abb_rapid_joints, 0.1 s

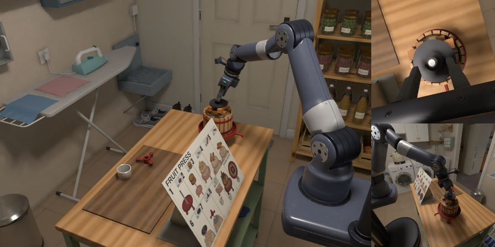R joints 42 46 66 16 53 -47, 544 -364 254, 35 -2 -94, -5 -100 0, 46. Torso joints 585. Base. Camera 127 927 942, 36 -77 -52, -91 -40 -3
MoveAbsJ [41.7,45.8,65.8,16.1,53.0,-46.7], vmax, fine, tool0;
g_MoveTo 46.1;
Set_torso [585.4];
Set_base [0.0,0.0,0.0];

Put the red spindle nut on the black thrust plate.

MoveAbsJ [39.9,44.1,64.6,15.0,55.5,-43.7], vmax, fine, tool0;
Set_base [0.0,0.1,0.0];
